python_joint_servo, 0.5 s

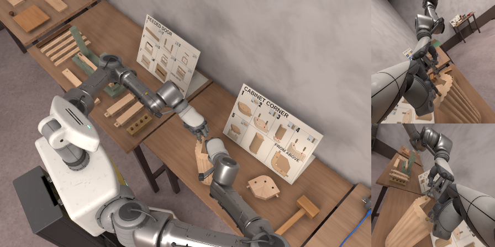R joints 77 69 -104 135 17 -17 60, 470 -68 307, 9 24 -97, 34 91 26, 0, tips 22 47 87, 19 49 134, 7 47 80, -11 44 71. L joints 45 51 -56 137 57 -50 13, 472 16 310, 8 -25 -96, -24 93 -26, 0, tips 22 -47 87, 19 -51 134, 6 -47 80, -11 -43 72. Torso joints 835. Camera 145 -606 1572, 21 48 -85, 83 -55 -10
right.servo_j([1.336, 1.209, -1.821, 2.363, 0.292, -0.301, 1.042])
right.gripper.move(0.000)
right.move_thumb(0.022, 0.047, 0.087)
right.move_index(0.019, 0.049, 0.134)
right.move_middle(0.007, 0.047, 0.080)
right.move_ring(-0.011, 0.044, 0.071)
left.servo_j([0.780, 0.896, -0.975, 2.387, 0.986, -0.869, 0.229])
left.gripper.move(0.000)
left.move_thumb(0.022, -0.047, 0.087)
left.move_index(0.019, -0.051, 0.134)
left.move_middle(0.006, -0.047, 0.080)
left.move_ring(-0.011, -0.043, 0.072)
torso.move(0.835)

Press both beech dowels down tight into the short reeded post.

right.servo_j([1.349, 1.210, -1.832, 2.364, 0.310, -0.302, 1.039])
right.move_thumb(0.023, 0.048, 0.087)
right.move_index(0.018, 0.053, 0.134)
left.servo_j([0.794, 0.892, -0.982, 2.383, 0.999, -0.892, 0.239])
left.move_thumb(0.022, -0.048, 0.088)
left.move_index(0.018, -0.056, 0.136)
left.move_middle(0.007, -0.048, 0.081)
torso.move(0.833)
